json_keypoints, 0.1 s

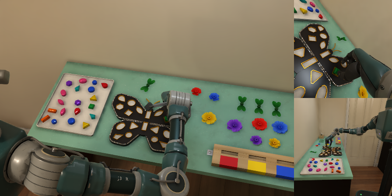R 609 -255 826, 3 2 -100, 81 59 4, 16, tips 15 25 125, 15 68 126, 7 44 69, -10 41 62, -22 39 56. Base. Camera -218 -618 1967, 57 31 -76, 44 -90 -4
{"arm": {"points": [605.0, -257.2, 946.0, 594.6, -265.4, 825.4, 623.4, -244.3, 826.8], "thumb": [15.0, 25.4, 124.5], "index": [15.5, 68.0, 125.5], "middle": [6.6, 44.5, 69.1], "ring": [-9.8, 40.8, 61.9], "little": [-21.7, 39.0, 55.9]}, "base": [0.0, 0.0, 0.000]}

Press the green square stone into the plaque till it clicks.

{"arm": {"points": [612.4, -250.9, 942.1, 602.1, -259.2, 821.5, 630.9, -238.1, 822.9], "thumb": [15.1, 24.7, 124.5], "index": [14.7, 67.9, 125.5], "middle": [6.6, 44.5, 71.1], "ring": [-9.9, 40.5, 63.3], "little": [-21.7, 39.3, 57.3]}, "base": [0.0, -0.1, 0.000]}
